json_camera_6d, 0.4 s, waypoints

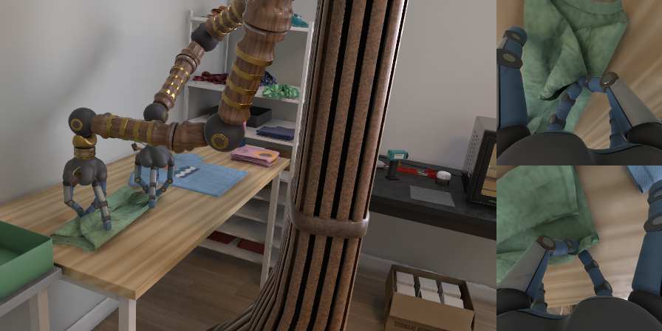R -339 96 1556, -9 95 31, 99 4 16, 6, tips 0 -15 177, 134 0 167, 0 11 175, -134 0 167. L -494 142 1321, -9 94 32, -66 18 -73, 0, tips 0 11 178, 116 0 177, -1 -6 174, -115 0 177. Base. Camera 1427, 9 -94 -32
{"right": {"position": [-0.339, 0.096, 1.556], "rotation": [-0.143, -0.321, 0.936, 0.986, 0.037, 0.163], "gripper": 0.006, "thumb": [0.000, -0.015, 0.177], "index": [0.134, 0.000, 0.167], "middle": [0.000, 0.011, 0.175], "ring": [-0.134, 0.000, 0.167]}, "left": {"position": [-0.494, 0.142, 1.321], "rotation": [0.744, 0.275, -0.609, -0.662, 0.183, -0.727], "gripper": 0.000, "thumb": [0.000, 0.011, 0.178], "index": [0.116, 0.000, 0.177], "middle": [-0.001, -0.006, 0.174], "ring": [-0.115, 0.000, 0.177]}, "base": [0.000, 0.000, 0.000]}

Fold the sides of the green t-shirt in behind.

{"right": {"position": [-0.342, 0.095, 1.555], "rotation": [-0.143, -0.321, 0.936, 0.986, 0.037, 0.163], "gripper": 0.025, "thumb": [0.000, -0.023, 0.179], "index": [0.146, 0.000, 0.158], "middle": [0.000, 0.023, 0.179], "ring": [-0.146, 0.000, 0.158]}, "left": {"position": [-0.501, 0.142, 1.324], "rotation": [0.744, 0.277, -0.608, -0.662, 0.183, -0.727], "gripper": 0.000, "thumb": [0.000, -0.006, 0.167], "index": [0.120, 0.000, 0.175], "middle": [0.000, 0.013, 0.160], "ring": [-0.120, 0.000, 0.175]}, "base": [0.000, 0.000, 0.000]}
